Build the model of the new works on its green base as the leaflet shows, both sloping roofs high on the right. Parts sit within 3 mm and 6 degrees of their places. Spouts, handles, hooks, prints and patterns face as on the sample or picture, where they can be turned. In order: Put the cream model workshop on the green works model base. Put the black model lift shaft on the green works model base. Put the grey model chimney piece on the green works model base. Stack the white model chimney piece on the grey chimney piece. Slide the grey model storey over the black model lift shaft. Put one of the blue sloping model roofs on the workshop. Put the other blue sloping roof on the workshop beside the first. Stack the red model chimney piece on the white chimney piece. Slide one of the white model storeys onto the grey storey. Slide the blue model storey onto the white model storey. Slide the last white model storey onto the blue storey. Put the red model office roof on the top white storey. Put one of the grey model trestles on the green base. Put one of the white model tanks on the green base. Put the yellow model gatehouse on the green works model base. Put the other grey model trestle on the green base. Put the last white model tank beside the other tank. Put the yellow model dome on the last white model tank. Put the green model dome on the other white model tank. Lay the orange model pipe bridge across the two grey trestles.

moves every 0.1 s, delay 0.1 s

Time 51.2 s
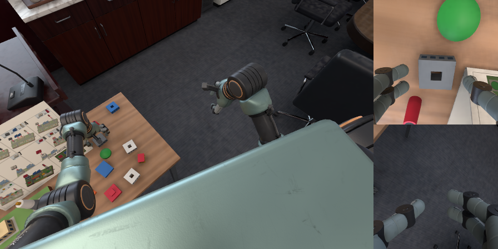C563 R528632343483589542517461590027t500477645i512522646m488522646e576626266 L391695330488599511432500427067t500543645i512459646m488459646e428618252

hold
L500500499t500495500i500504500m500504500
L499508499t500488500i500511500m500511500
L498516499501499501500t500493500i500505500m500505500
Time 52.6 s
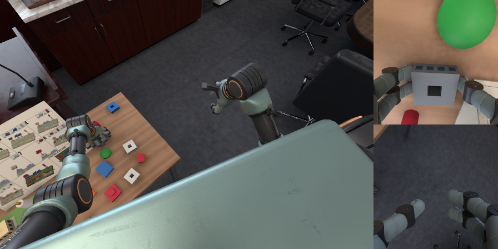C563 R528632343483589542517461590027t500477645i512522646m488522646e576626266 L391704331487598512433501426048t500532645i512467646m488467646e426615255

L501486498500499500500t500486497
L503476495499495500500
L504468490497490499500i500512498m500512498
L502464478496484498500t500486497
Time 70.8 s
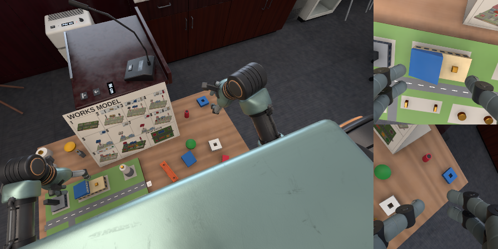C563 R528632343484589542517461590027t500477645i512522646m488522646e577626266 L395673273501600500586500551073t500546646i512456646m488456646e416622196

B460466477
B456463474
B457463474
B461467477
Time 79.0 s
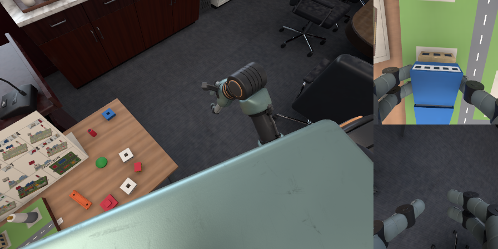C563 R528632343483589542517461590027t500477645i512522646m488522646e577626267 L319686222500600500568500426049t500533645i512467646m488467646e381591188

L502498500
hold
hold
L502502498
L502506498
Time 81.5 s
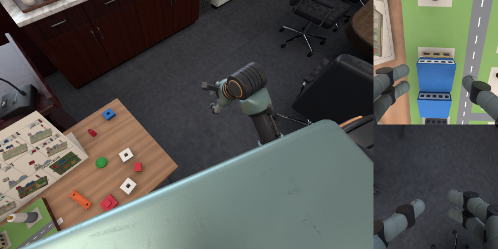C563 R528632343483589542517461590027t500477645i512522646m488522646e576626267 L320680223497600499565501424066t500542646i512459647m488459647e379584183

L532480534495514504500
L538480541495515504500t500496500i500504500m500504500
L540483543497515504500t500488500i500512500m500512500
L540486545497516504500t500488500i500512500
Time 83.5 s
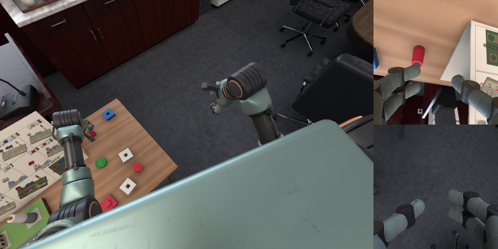C563 R528632343483589542517461590027t500477645i512522646m488522646e576626266 L381679331463590522441496419038t500528645i512473647m488473647e433623242

L490520522506515502500
L491515509505510501500
L495508501503505501500
L498502498
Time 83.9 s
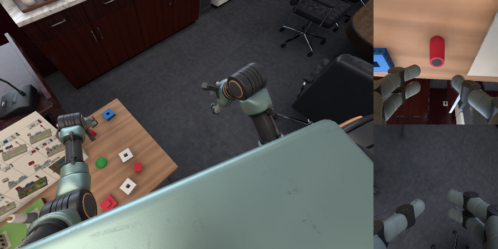C563 R528632343483589542517461590027t500477645i512522646m488522646e576626266 L378687340466587536427499432038t500528645i512473647m488473647e429620247

L499499498501500500500
hold
L500501499
L500507499
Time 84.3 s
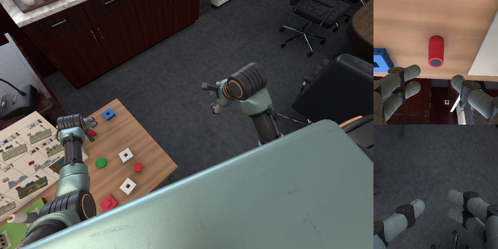C563 R528632343483589542517461590027t500477645i512522646m488522646e576626266 L378687340466586537426500432038t500528645i512473647m488473647e428621247

L499514499t500496500i500505500m500504500
L499521499t500489500i500512500m500512500
L500525499t500489500i500512500m500512500
L500520499t500498499i500502499m500502499
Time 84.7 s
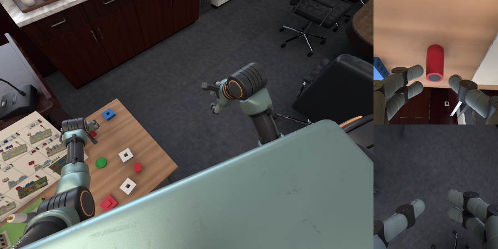C563 R528632343483589542517461590027t500477645i512522646m488522646e576626266 L378694340466587537426500432031t500525645i512477647m488477647e427619249

L500515499t500490497i500508497m500508497
L500507499t500483493i500513495m500513495
L501501498t500477490i500519493m500518493
Lt500478490i500518493m500519493
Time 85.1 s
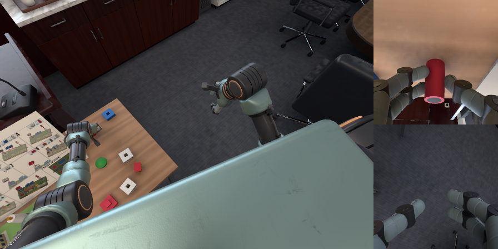C563 R528632343483589542517461590027t500477645i512522646m488522646e576626266 L378700340466586537426500432017t500518644i512484646m488483646e426617252

Lt500478490
L500500499m500518493
Lt500479490m500517493
L500499499i500516494
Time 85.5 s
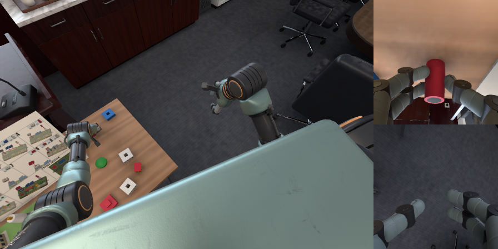C563 R528632343483589542517461590027t500477645i512522646m488522646e576626266 L378700340466586537426500432016t500517644i512485646m488484646e426617252

L500493499500499500500
L501486497500497500500
L505478490499492500500
L508473479498486501500t500480491m500516494
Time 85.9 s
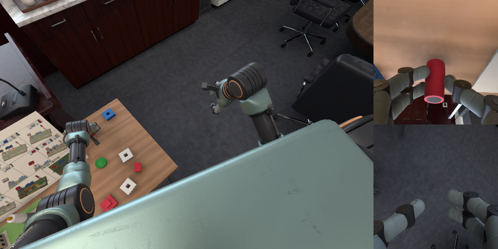C563 R528632343483589542517461590027t500477645i512522646m488522646e576626266 L378698340465587536428500431016t500517644i512485646m488484646e427619250

L508469466498479501500
L506468457499475500500
L499470450499474500500
L491473447499473500500
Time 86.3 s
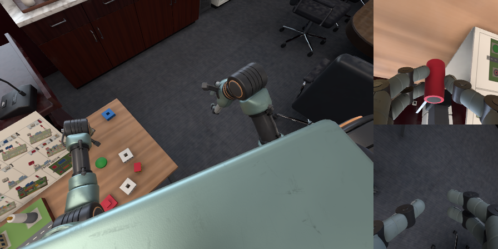C563 R528632343483589542517461590027t500477645i512522646m488522646e576626266 L381683323456587521455498411016t500517644i512485646m488484646e435625239

L484478447499473500500
L480481446500473499500
L477485447500474499500
L474486446500475500500
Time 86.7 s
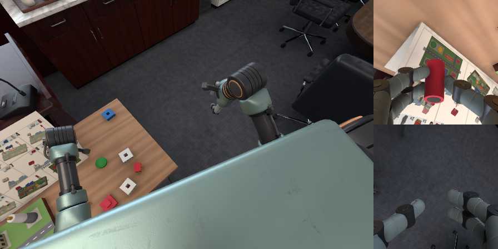C563 R528632343483589542517461590027t500477645i512522646m488522646e576626266 L374674300452588502493498400016t500517644i512485646m488484646e433628227

L472487446501477500500
L472488448501478500500
L471489449500479501500
L470490450500480501500
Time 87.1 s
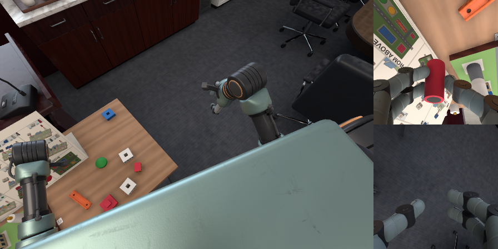C563 R528632343483589542517461590027t500477645i512522646m488522646e576626266 L361669276454588486528500404016t500517644i512485646m488484646e418625212

L470490450500481500500
L470490449500481501500t500481492i500515495
L474492455500483501500
L478494461500485501500
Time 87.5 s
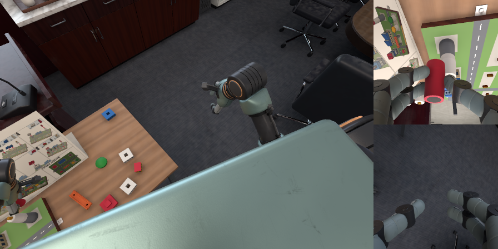C563 R528632343483589542517461590027t500477645i512522646m488522646e576626266 L350666257458587475551500414016t500517644i512485646m488484646e399613196

L485497473500488501500
L492499484499491501500t500482492i500514494
L497500493499495500500m500515494
hold
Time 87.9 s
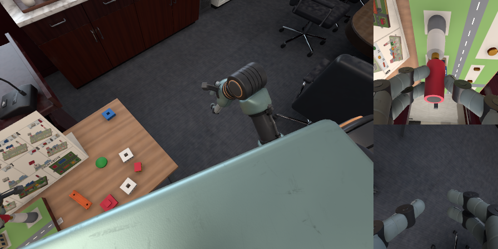C563 R528632343483589542517461590027t500477645i512522646m488522646e576626267 L342665244463587467567500426016t500517644i512485646m488484646e391604189

hold
hold
hold
hold
L502500501502500499500
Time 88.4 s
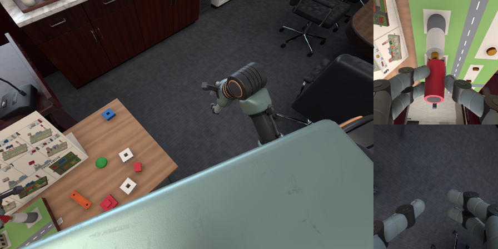C563 R528632343483589542517461590027t500477645i512522646m488522646e576626267 L342665244463587466568500426016t500517644i512485646m488484646e390603189

L502502502504500498500
L501504501503500499500
L501506499
L501508499
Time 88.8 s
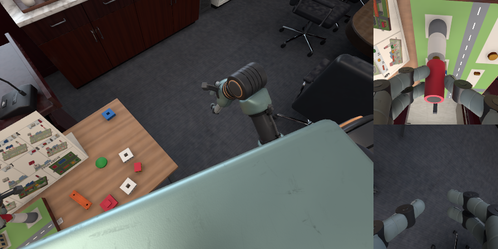C563 R528632343483589542517461590027t500477645i512522646m488522646e576626266 L342666245465588469568501426016t500517644i512485646m488484646e390602189

L502509499
L502505500
hold
L501500499
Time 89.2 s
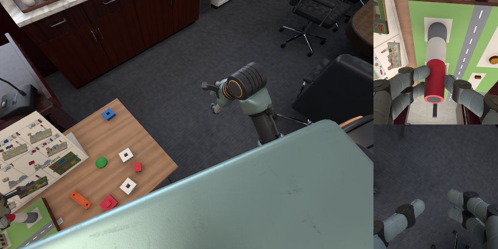C563 R528632343483589542517461590027t500477645i512522646m488522646e576626267 L342669245465588469568502426016t500517644i512485646m488484646e392605189

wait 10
L501499499t500489496i500508497m500509497
L500498499t500498500i500502500m500502500
Lt500501500i500499500m500499500
Lt500502500i500498500m500498500
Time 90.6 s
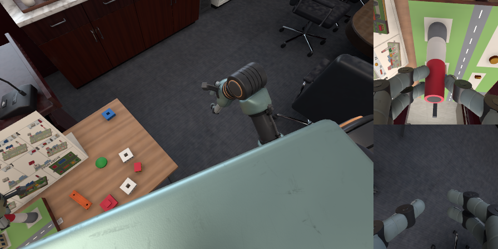C563 R528632343483589542517461590027t500477645i512522646m488522646e576626267 L342669245465588469568502426018t500518645i512484647m488483646e391605189

Lt500503499i500496499m500497499
Lt500506500i500492500m500493500
Lt500508500i500491500m500492500
Lt500505501
Li500497500m500497500
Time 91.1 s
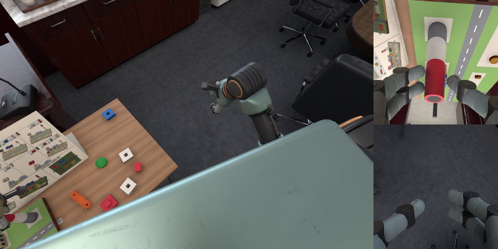C563 R528632343483589542517461590027t500477645i512522646m488522646e576626267 L342669245465588469568502426030t500524645i512477646m488477646e391604189

L501497499
L502489499t500501500
L502481499
L501477499
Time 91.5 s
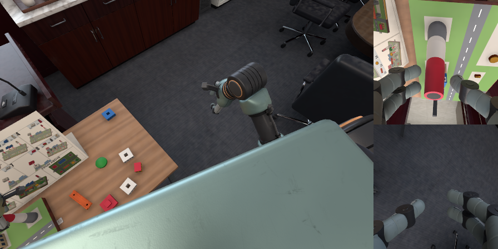C563 R528632343483589542517461590027t500477645i512522646m488522646e576626266 L342667245465588469568502426036t500527645i512474646m488474646e390603189

L501478500501500500500t500504500i500495500m500495500
L505486503502500499500t500513500i500487500m500487500
L511494508502501497500t500515500i500485500m500485500
L522501517503501495500i500488500m500488500
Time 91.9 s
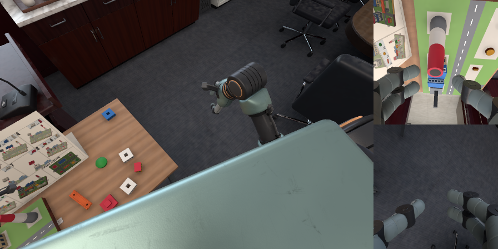C563 R528632343483589542517461590027t500477645i512522646m488522646e576626267 L343659245465589471568502426044t500531645i512470646m488470646e385596187

L532506526505501493500
L540511533508501491500
L544514536510502489500
L547518537512502487500
